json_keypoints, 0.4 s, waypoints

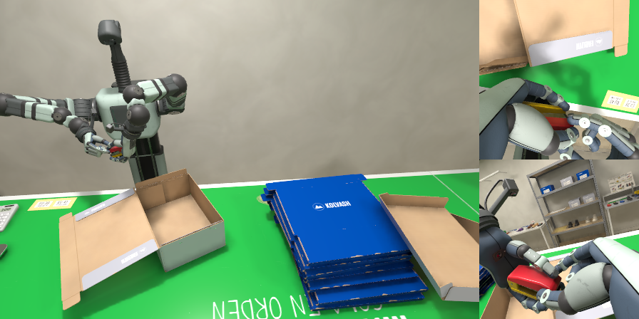R 493 -14 273, 32 89 -32, 95 -32 8, 13, tips 13 22 105, 13 58 105, 5 36 62, -8 34 56. L 504 -9 267, -44 -84 -32, -21 -26 94, 25, tips 12 -25 103, 20 -59 105, 3 -67 105, -13 -58 102. Base. Camera 1448 274 766, -83 16 -53, 20 98 -1
{"right": {"points": [453.9, -121.0, 311.7, 477.3, -9.1, 271.5, 508.4, -19.5, 274.2], "thumb": [13.0, 21.6, 104.6], "index": [13.0, 57.8, 105.3], "middle": [4.9, 36.5, 62.2], "ring": [-8.4, 33.7, 55.9]}, "left": {"points": [557.1, 90.9, 305.9, 499.2, -15.2, 288.5, 508.6, -3.6, 245.7], "thumb": [12.3, -25.0, 103.5], "index": [20.3, -59.4, 105.1], "middle": [3.1, -66.6, 105.0], "ring": [-13.0, -58.3, 101.9]}, "base": [0.0, 0.0, 0.000]}

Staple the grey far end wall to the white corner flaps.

{"right": {"points": [453.8, -121.0, 311.6, 483.2, -11.1, 272.1, 502.1, -17.4, 273.7], "thumb": [14.1, 35.1, 101.2], "index": [14.6, 45.0, 101.7], "middle": [4.9, 36.5, 59.3], "ring": [-8.4, 33.6, 52.9]}, "left": {"points": [557.1, 91.0, 306.1, 500.7, -13.2, 281.6, 507.0, -5.4, 252.8], "thumb": [12.7, -29.4, 102.4], "index": [18.1, -55.3, 104.2], "middle": [3.3, -63.3, 104.6], "ring": [-10.9, -57.2, 102.3]}}
